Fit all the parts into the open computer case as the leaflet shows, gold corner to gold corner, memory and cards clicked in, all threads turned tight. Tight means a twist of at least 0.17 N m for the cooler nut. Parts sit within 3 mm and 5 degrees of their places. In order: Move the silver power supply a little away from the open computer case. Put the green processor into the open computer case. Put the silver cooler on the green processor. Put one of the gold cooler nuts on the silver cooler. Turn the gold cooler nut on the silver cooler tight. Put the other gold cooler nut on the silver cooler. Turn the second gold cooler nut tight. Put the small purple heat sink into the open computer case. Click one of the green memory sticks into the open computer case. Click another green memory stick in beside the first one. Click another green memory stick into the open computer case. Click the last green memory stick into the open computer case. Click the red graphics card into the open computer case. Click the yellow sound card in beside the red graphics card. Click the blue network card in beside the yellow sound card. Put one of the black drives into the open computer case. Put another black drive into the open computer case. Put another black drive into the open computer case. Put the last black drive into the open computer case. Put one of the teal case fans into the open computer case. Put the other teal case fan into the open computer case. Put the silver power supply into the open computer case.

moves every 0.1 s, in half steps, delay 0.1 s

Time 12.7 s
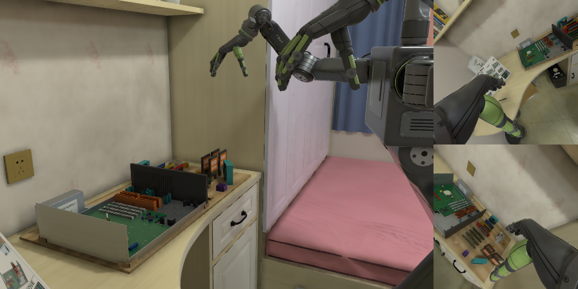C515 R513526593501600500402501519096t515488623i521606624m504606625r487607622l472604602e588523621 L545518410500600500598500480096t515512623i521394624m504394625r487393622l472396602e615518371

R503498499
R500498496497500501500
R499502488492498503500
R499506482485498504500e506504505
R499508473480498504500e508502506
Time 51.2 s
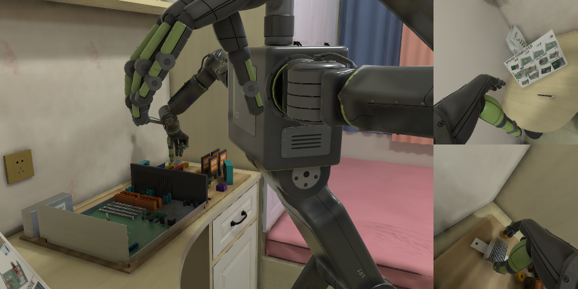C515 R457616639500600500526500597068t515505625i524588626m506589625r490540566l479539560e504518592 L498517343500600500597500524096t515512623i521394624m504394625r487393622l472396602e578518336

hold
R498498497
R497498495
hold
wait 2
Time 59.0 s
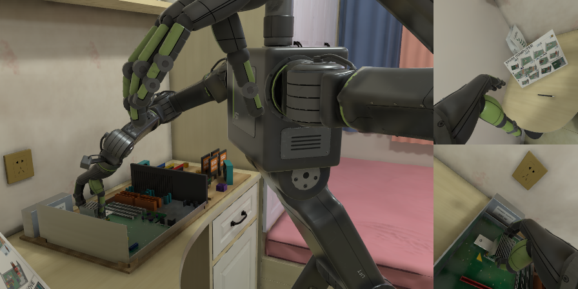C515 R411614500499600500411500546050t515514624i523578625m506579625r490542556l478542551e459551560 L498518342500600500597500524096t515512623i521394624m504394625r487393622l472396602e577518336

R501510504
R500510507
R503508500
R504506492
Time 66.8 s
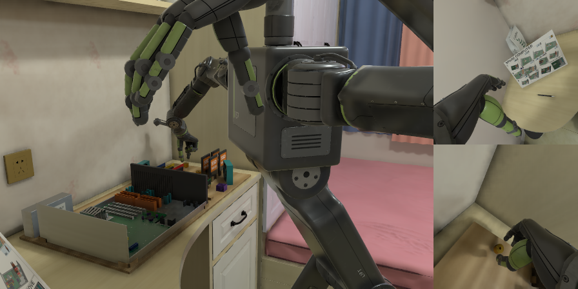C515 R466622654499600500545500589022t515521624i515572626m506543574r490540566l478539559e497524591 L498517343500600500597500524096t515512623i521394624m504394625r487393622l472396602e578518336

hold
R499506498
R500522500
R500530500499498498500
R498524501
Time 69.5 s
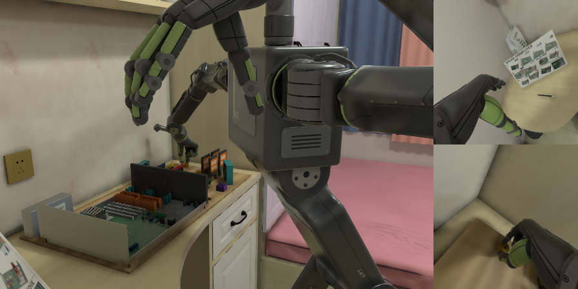C515 R466628655500600500544500590007t515530624i516561625m506544571r490540563l479540557e494529590 L498517343500600500597500524096t515512623i521394624m504394625r487393622l472396602e578518336

R499494498t501513496i501488496m500500497r500500497
R499484496t500508498i500492498m500500497l500500498
R497462490500496500500m500500497r500500497l500500498
R488448467500488500500t501509498m500500497l500500498
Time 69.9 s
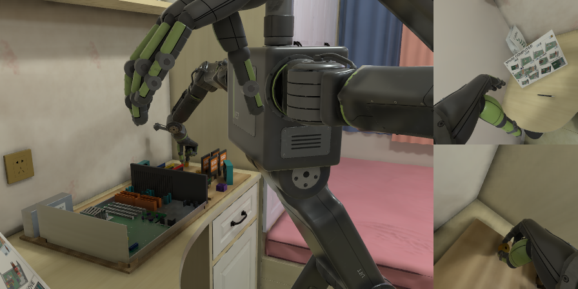C515 R466625654500600500543500590008t515530624i515562625m506544568r490540560l479540554e496526590 L498517343500600500597500524096t515512623i521394624m504394625r487393622l472396602e578518336

R476446429500474500500m500500497r500501497l500501498
R465446400500464500500t502511497i502489496m500500497l500501498e560442508
R458444387500460500500t501513496i502487496m500500497e555454505
R456448384500458500500t501515495i502485495m500501498r499501498l500501499e543466501
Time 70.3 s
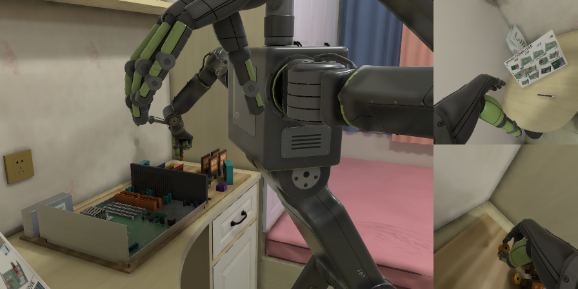C515 R460614638500600500524500597008t515530624i516562625m506544565r491541558l479540552e505516592 L498517343500600500597500524096t515512623i521394624m504394625r487393622l472396602e578518336

R457450381500456500500t502518494i503483494
R457456381499456498500t502519494i503481493m500501499r499501499l500501499
R455460379499456498500t502520493i503480492r500502499
R457466378497456500500
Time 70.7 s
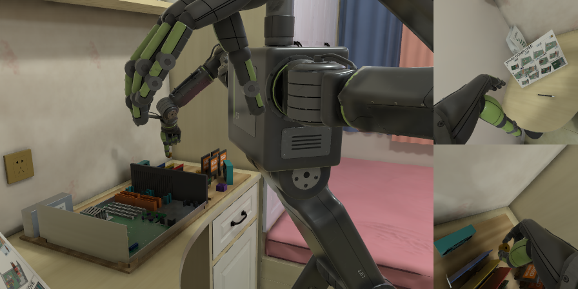C515 R450604612500600501491499600007t515531624i515562625m506545563r490542556l478542551e513509592 L498517343500600500597500524096t515512623i521394624m504394625r487393622l472396602e577518336

R457468378497456500500
R454472378499454498500
R453476376500454500500
R455486375500454500500
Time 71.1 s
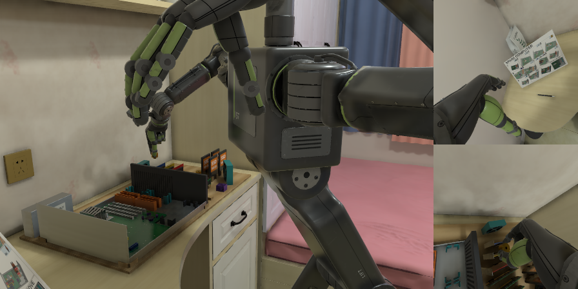C515 R441597585501600500457500590007t515531624i515561625m506545562r490543556l478542551e511510592 L498517343500600500597500524096t515512623i521394624m504394625r487393622l472396602e577518336

R455498375499454498500
R454508378497456500500
R454514378498456501500
R456518377500454500500
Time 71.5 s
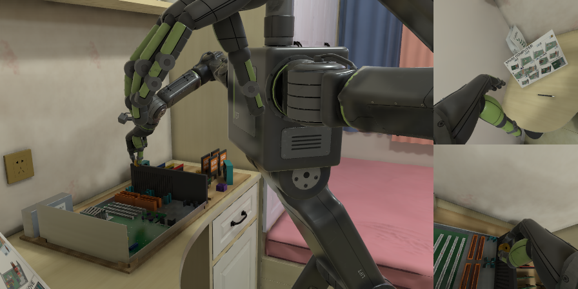C515 R431597557501600500429500571007t515531624i515561625m506545562r490543556l478542551e500519591 L498518343500600500597500524096t515512623i521394624m504394625r487393622l472396602e577518336

R456518377500454500500
R454518378498454501500e427558464
R456518377498454501500e426554455
R456518377500456500500e425552448
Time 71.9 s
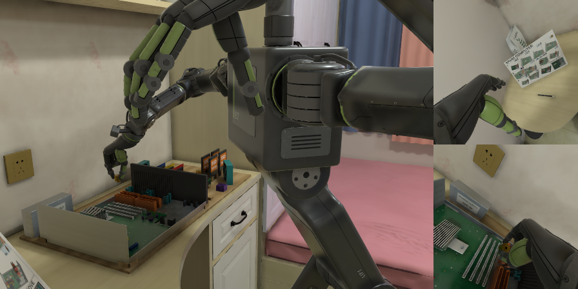C515 R419602526500600500407500537007t515531624i515561625m506545562r490543556l478542551e479536582 L498518343500600500597500524096t515512623i521394624m504394625r487393622l472396602e577518336

R457518378500456500500e429546442
R455518379498454501500
R458520383498456501500
R465528397500462500500
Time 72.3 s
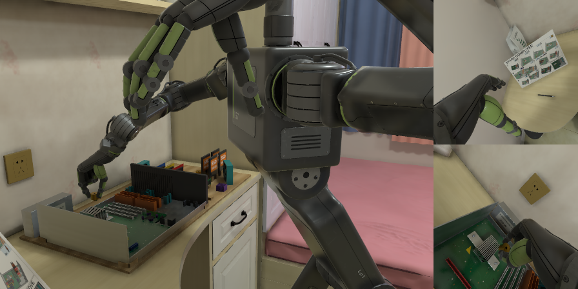C515 R410607499501600500400501504007t515531624i515561625m506545562r490543556l478542551e464546568 L498518342500600500597500524096t515512623i521394624m504394625r487393622l472396602e577518336

R472538424498472501500
R483542453498482501500
R494536482
R500524500498498501500
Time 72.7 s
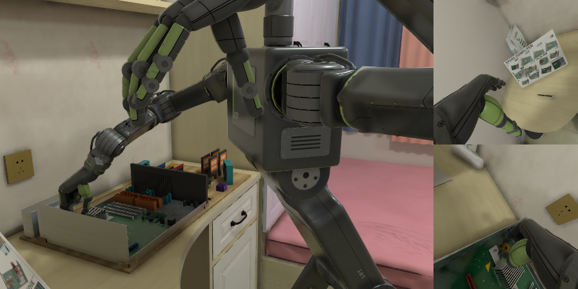C515 R405615487501600501401501489007t515531624i515561625m506545562r490543556l478542551e459551560 L498518342500600500597500524096t515512623i521394624m504394625r487393622l472396602e577518336

R503510505t502518494i503482494
Rt501511497i502489497
Rt500508498i501491498
hold
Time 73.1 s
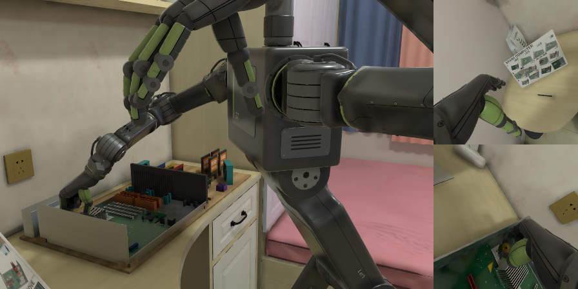C515 R405617487500600500401500488008t515531624i515562625m506545562r490543556l478542551e459552560 L498518342500600500597500524096t515512623i521394624m504394625r487393622l472396602e577518336

Rt501509498
hold
R502498506
hold
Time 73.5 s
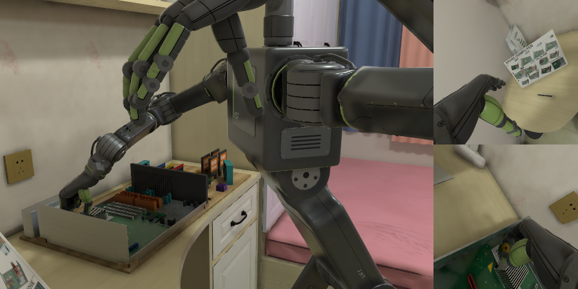C515 R405617487500600500401500488008t515530624i515562626m506545562r490543556l478542551e460552560 L498518342500600500597500524096t515512623i521394624m504394625r487393622l472396602e577518336

hold
hold
R498500501505500504500
R496504501511500505500
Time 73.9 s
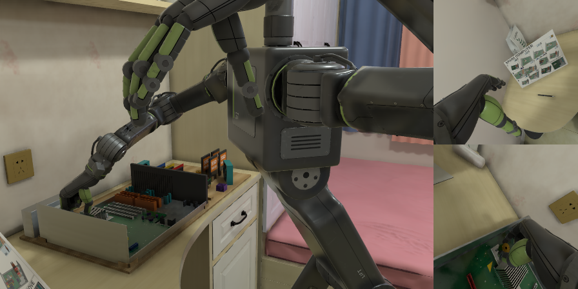C515 R405617488500600501401500488008t515530624i515562626m506545562r490543556l478542551e460552560 L498518342500600500597500524096t515512623i521394624m504394625r487393622l472396602e577518336

R497504500509500506500
R499502498506500505500
hold
hold
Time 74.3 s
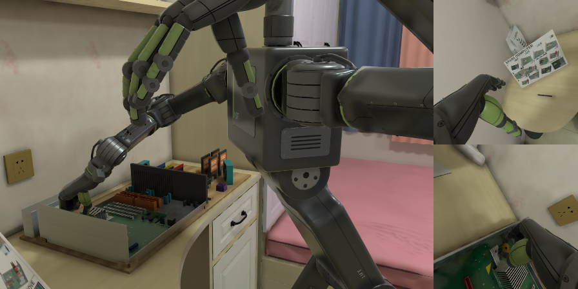C515 R404618488496600507401497488008t515530624i515562626m506545562r490543556l478542551e459554558 L498518342500600500597500524096t515512623i521394624m504394625r487393622l472396602e577518336

hold
R501502502500500510500
R503504500501500519500e506508501
R504506499500500514500
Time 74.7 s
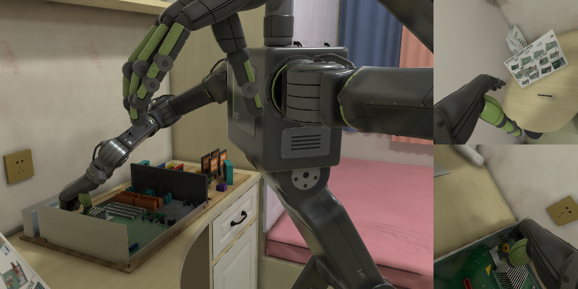C515 R404619488491599507401492488008t515530624i515562626m506545562r490543556l478542551e459554558 L498518342500600500597500524096t515512623i521394624m504394625r487393622l472396602e577518336

R503506500t501510497i502489496
R501508502t501512497i502487496
R501510502t501509498i502491497
R501514502t501511497i502489497
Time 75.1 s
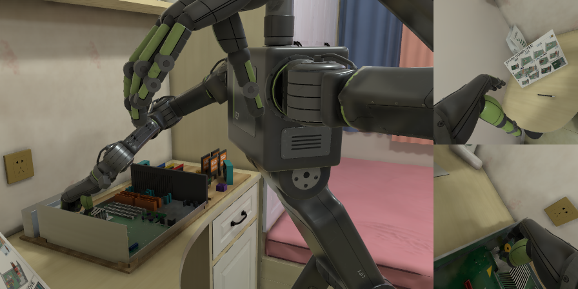C515 R404620487487599507401488488006t515532624i516561625m506545562r490543556l478542551e460555558 L498518342500600500597500524096t515512623i521394624m504394625r487393622l472396602e578518336

R501516502499504498500t501512496i502488496
R500508503500528500500t500509497i501491497
R498506504500554500500t501507498i501494498m500500501
R496506505500582500500t501507497i501493497r500499501l500500501e478538425
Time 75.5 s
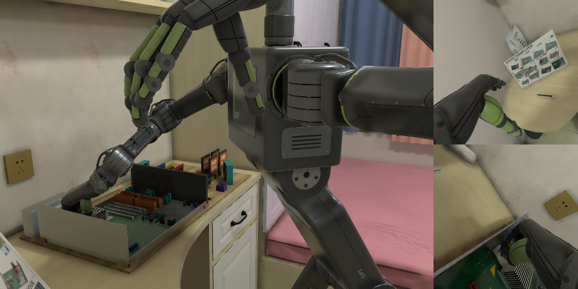C515 R405622488488599509401488503000t516540622i517551623m506545562r490543556l478542551e459558555 L498518342500600500597500524096t515512623i521394624m504394625r487393622l472396602e578518336

R497506507500602500500t501508497i501492497
R497506507500610500500t501510497i501489496m500500501
R499506506502578499500t502512496i502489495
Rt502513495i502488494r500501500
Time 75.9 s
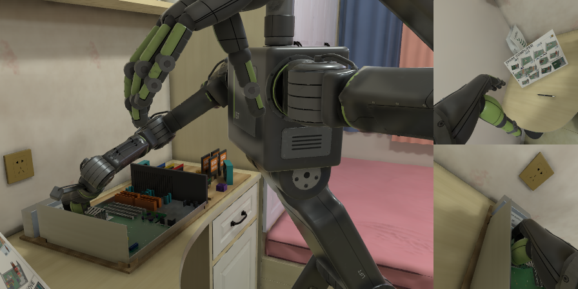C515 R404622488497599513427489567000t515541622i517551623m506545564r490542557l478542552e455567536 L498518342500600500597500524096t515512623i521394624m504394625r487393622l472396602e578518336

Rt501505498i501495498m500501497r500501498l500501498
R500504507502502499500t500496501i500503501
Rt500495501i500504502m500499500r499500500l501500500
Rt500503499i501497499m500499504r500499503l501498503
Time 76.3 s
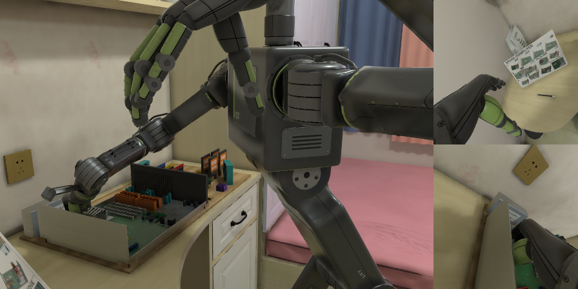C515 R404622488497599514431488572000t516540622i517553624m507546561r490543555l478543550e455568532 L498518342500600500597500524096t515512623i521394624m504394625r487393622l472396602e577518336

R500500500500500500500t501511496i502488495
Rt501514495i502485493m500500501r500500501l500500501
Ri502488494m500500499r500501499l500501499
Rt501512495m500500498r500501498
Rt501511495
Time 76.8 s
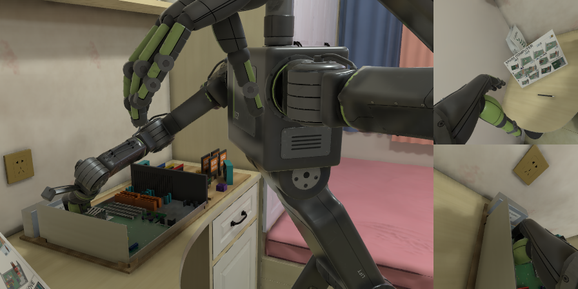C515 R404622488497599513431488572000t516541621i517551623m507545564r490543558l478541552e455568532 L498518342500600500597500524096t515512623i521394624m504394625r487393622l472396602e577518336

Rt500503499i500498499m500501497r500501498l500501498
Rt499494501i498506502r499501498
Rt499494501i498506502m500500501r499500500l501500500
Rt500496501i499503501m500499504r500498503l501498503
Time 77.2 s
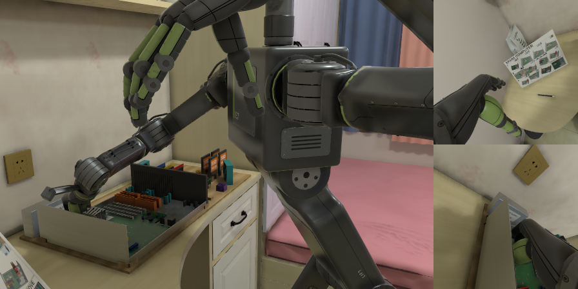C515 R404622488497599513431488572000t515540621i518554624m507546561r490544555l478543550e455568532 L498518342500600500597500524096t515512623i521394624m504394625r487393622l472396602e577518336

Rt501506498i501493497m500499505
R501498502m500499502
Rt500502500i500499500m500500501r500500501
Rt500499501i499502501
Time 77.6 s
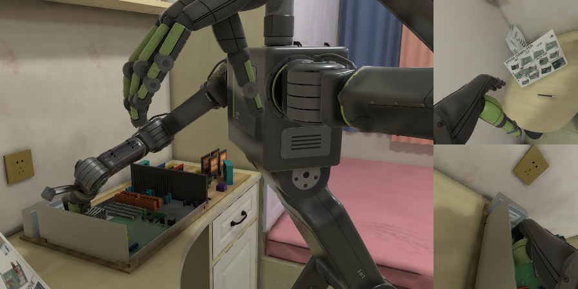C515 R404622488497599513431488572000t516540621i517553624m507544566r490542559l478541553e455568532 L498518342500600500597500524096t515512623i521394624m504394625r487393622l472396602e578518336

Rt500496502i499505502m500500501
Rt500502500i500498499m500500502r500500501l501500501
R501500502t500505498i501494497m500500501
Rt500507498i501492497
Rt501508497i501494497m500500499r500500499
Rt500501500i500500501m500500497r500501497l500500498
Rt499496501i499505502
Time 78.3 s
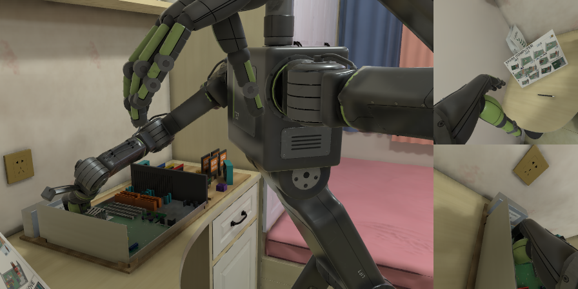C515 R404622488497599514431488572000t516541622i517552623m507544567r490542559l479540554e455568532 L498518342500600500597500524096t515512623i521394624m504394625r487393622l472396602e577518336

Rm500500499r500500499l500500499
Rt500502500i500498499m500500502r500499502l500500501
Rt501510497i502489495m500500502r500499502
Rt502514495i503485493m500500499r499500500l500501500
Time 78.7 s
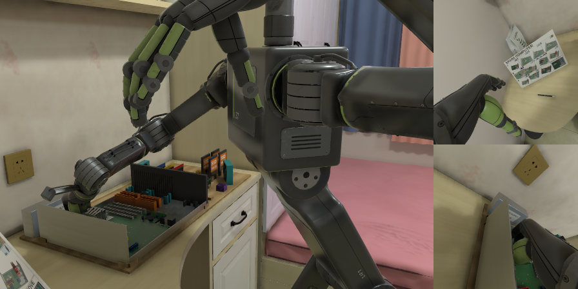C515 R404622488497599514431488572000t516540622i517554624m507544566r490542558l478540553e455568532 L498518342500600500597500524096t515512623i521394624m504394625r487393622l472396602e577518336

Rr500501498l500501499
Rt501507497i501495498m500500497l500501498
Rt500498500i498504501m500500497r500501498l500501498
Rt499495501i497507502m500501498
Rm500500502r500500501l501499501
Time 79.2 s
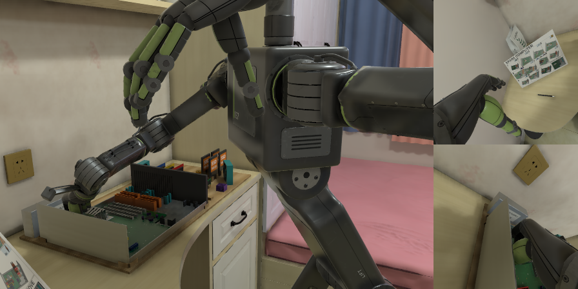C515 R404622488497599513431488572000t516541622i518553623m507544563r490543557l478542551e455568532 L498518342500600500597500524096t515512623i521394624m504394625r487393622l472396602e577518336

Rt500502499i500498499m500499504r500499503l501499503
Rt501511496i502488495m500499503r500499502l501499502
Rt501515494i503484493m499500500r499500500
Ri502489495m500501498r500501498l500500499
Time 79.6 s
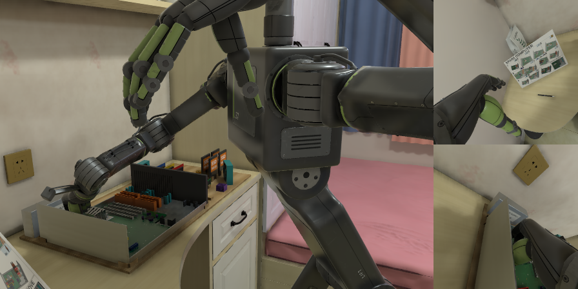C515 R404622488497599514431488572000t516541621i517553623m507544566r490542559l479541553e455568532 L498518342500600500597500524096t515512623i521394624m504394625r487393622l472396602e577518336

Rt501507498i501496499m500500497r500501497l500501498
Rt500498501i499505502m500500497
Rt499495502i498507503m500501499
Rt500497501i499504502m500500502r500499502l501499501
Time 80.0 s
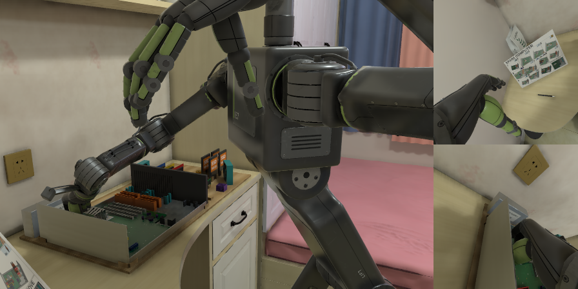C515 R404622488497599513431488572000t516541622i518553623m507544563r490543556l478542551e455568532 L498518342500600500597500524096t515512623i521394624m504394625r487393622l472396602e577518336

Rt501506498i501494498m500500504l501499502
Rt502514494i503485492m500500502
Ri502486493m500500499r500501499l500501500
Rt501511495i501492496m500500497r500501498l500501498
